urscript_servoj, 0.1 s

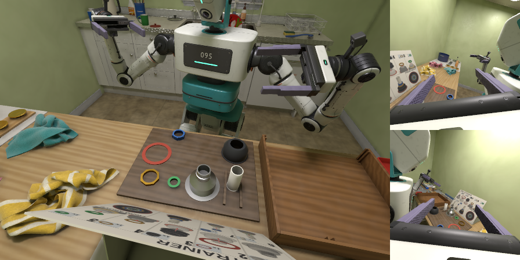R joints 13 47 63 129 -47 91 -11, 272 -278 1182, 48 87 -7, 88 -47 8, 128. L joints 10 49 44 128 -47 81 4, 315 230 1157, 32 -94 -7, -84 -32 43, 128. Torso joints 270. Base. Camera 847 240 1357, -70 -28 -66, -39 92 3
servoj([0.2314, 0.8238, 1.1030, 2.2491, -0.8181, 1.5898, -0.1997]) # right
rq_move(0) # right
servoj([0.1710, 0.8537, 0.7751, 2.2263, -0.8238, 1.4079, 0.0658]) # left
rq_move(0) # left
set_torso([0.270])
set_base([0.000, 0.000, 0.0000])

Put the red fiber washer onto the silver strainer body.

servoj([0.2185, 0.7871, 1.0801, 2.2546, -0.8458, 1.5963, -0.2350]) # right
servoj([0.1714, 0.8545, 0.7729, 2.2260, -0.8247, 1.4067, 0.0656]) # left
set_base([0.000, 0.000, -0.0004])
